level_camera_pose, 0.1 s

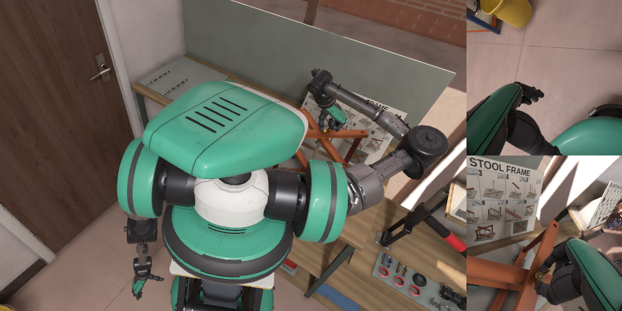R 382 684 753, -9 100 1, 100 9 0, 6, tips 14 32 124, 16 62 125, 6 44 69, -10 41 62, -21 40 56. L -303 1384 400, 47 88 -1, 84 -45 29, 96, tips 15 12 123, 21 -106 124, 4 -106 125, -13 -107 122, -28 -104 102. Base. Camera 1829, 4 75 66, 100 -6 0
R596671438491600501600509500006t500500500i500500500m500500500r500500500l500500500 L424846350547588499584455529096t500500500i500500500m500500500r500500500l500500500 B500500500

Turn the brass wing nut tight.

R595670438491600501599509508005t501500500m500500502r500500502l500499502
